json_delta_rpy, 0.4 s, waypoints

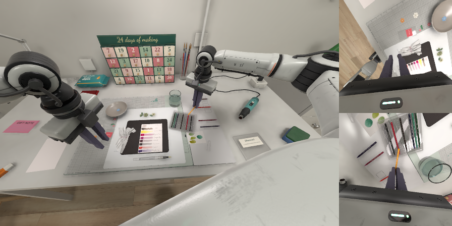R 491 -329 49, 3 -5 -100, 87 49 0, 4. L 404 118 118, 0 0 -100, 81 -59 0, 20. Base. Head -22 49. Camera 142 -30 482, 61 -25 -75, -38 -92 0

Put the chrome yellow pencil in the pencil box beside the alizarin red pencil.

{"right": {"position": {"x": -32.4, "y": 40.6, "z": -1.0}, "rotation": {"roll": -0.9, "pitch": -0.6, "yaw": 16.9}, "grip": 0.00}, "left": {"position": {"x": -0.3, "y": 0.1, "z": 0.2}}, "base": {"forward": -0.1, "left": 0.0, "turn_left": 0.0}}
